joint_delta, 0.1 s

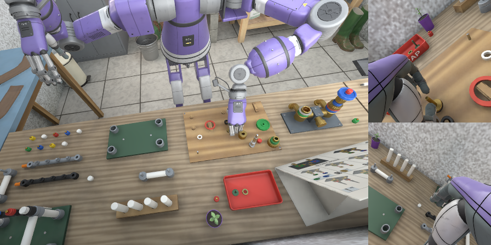R joints 3 70 77 124 91 -110 15, 295 -437 317, 0 0 -100, 100 0 0, 96, tips 15 -12 123, 21 106 124, 4 106 125, -13 107 122. L joints 112 46 -118 127 24 -64 94, 455 102 20, 7 -1 -100, -98 18 -7, 10, tips 17 -30 106, 18 -65 107, 7 -44 74, -10 -41 66. Torso joints 443. Base. Camera 791 -78 663, -53 -1 -85, 14 99 -9

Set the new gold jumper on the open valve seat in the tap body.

L500500500500500500500493t500495500i500504501m500500500r500500500 B500500500
